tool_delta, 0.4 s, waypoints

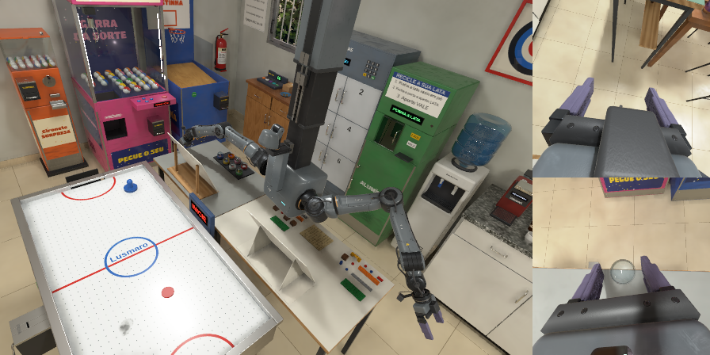R -492 1283 2020, -47 80 38, 63 0 78, 67. L 815 1111 611, 48 71 -52, -74 0 -68, 94. Base. Camera 1322, 8 60 80, 99 -13 0

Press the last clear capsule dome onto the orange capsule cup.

R490502515500500500500 L500500500499500501500 B500500500
